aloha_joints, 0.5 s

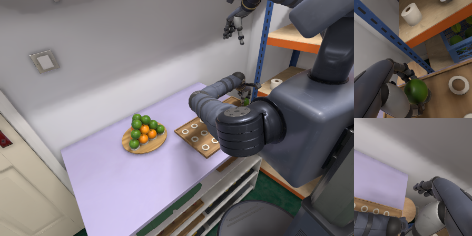R joints 118 27 -76 99 -96 101 -109, 501 -60 452, 0 0 -100, 100 0 0, 96, tips 15 -12 123, 21 106 124, 4 106 125, -13 107 122, -28 104 102. L joints 71 -5 -87 65 63 -49 13, 541 -205 51, 0 0 -100, -49 87 0, 43, tips 15 -19 124, 23 -78 125, 6 -77 125, -10 -40 62, -21 -40 56. Torso joints 662. Base. Camera -197 464 706, 75 -23 -62, -38 -92 -11
[1.237, -0.086, -1.525, 1.132, 1.103, -0.861, 0.220, 0.45, 0.015, -0.019, 0.124, 0.023, -0.078, 0.125, 0.006, -0.077, 0.125, -0.010, -0.040, 0.062, -0.021, -0.040, 0.056, 2.061, 0.465, -1.321, 1.728, -1.682, 1.769, -1.907, 1.00, 0.015, -0.012, 0.123, 0.021, 0.106, 0.124, 0.004, 0.106, 0.125, -0.013, 0.107, 0.122, -0.028, 0.104, 0.102, 0.662, 0.000, 0.000, 0.000]

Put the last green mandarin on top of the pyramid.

[1.309, 0.177, -1.488, 1.412, 1.182, -0.929, 0.211, 0.29, 0.017, -0.035, 0.121, 0.023, -0.068, 0.124, 0.006, -0.067, 0.123, -0.010, -0.041, 0.057, -0.021, -0.041, 0.052, 2.061, 0.467, -1.321, 1.730, -1.682, 1.768, -1.907, 1.00, 0.015, -0.012, 0.123, 0.021, 0.106, 0.124, 0.004, 0.106, 0.125, -0.013, 0.107, 0.122, -0.028, 0.104, 0.102, 0.662, 0.000, 0.000, 0.000]
